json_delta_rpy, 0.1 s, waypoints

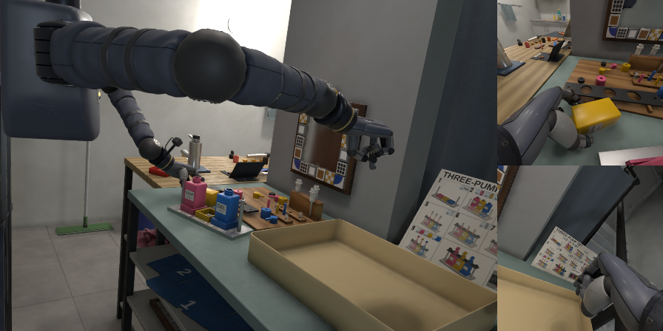R 688 -331 295, 43 1 -90, 90 -1 43, 0, tips 21 44 80, 18 47 124, 6 44 75, -10 40 66, -22 39 60. L 474 280 30, 41 -45 -79, -76 -65 -3, 61, tips 15 -9 124, 24 -85 126, 6 -85 125, -10 -40 66, -22 -39 60. Base. Camera 91 -1023 456, 39 89 -22, 92 -37 12

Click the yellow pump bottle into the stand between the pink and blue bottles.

{"right": {"position": {"x": -0.1, "y": -1.0, "z": -0.8}, "thumb": {"thumb_x": 0.0, "thumb_y": 0.1, "thumb_z": -0.3}, "index": {"index_x": -0.1, "index_y": 0.2, "index_z": -0.4}, "middle": {"middle_x": 0.0, "middle_y": 0.0, "middle_z": -0.1}, "ring": {"ring_x": 0.0, "ring_y": 0.0, "ring_z": -0.1}, "little": {"little_x": -0.4, "little_y": -0.6, "little_z": 0.2}}, "left": {"position": {"x": 0.0, "y": -0.3, "z": 0.0}, "grip": 0.40, "thumb": {"thumb_x": 1.0, "thumb_y": -12.9, "thumb_z": 0.0}, "index": {"index_x": 0.0, "index_y": 11.2, "index_z": 0.0}, "middle": {"middle_x": 0.0, "middle_y": 12.3, "middle_z": 0.0}, "ring": {"ring_x": 0.0, "ring_y": 0.0, "ring_z": -0.3}, "little": {"little_x": 0.2, "little_y": 0.1, "little_z": 0.0}}}
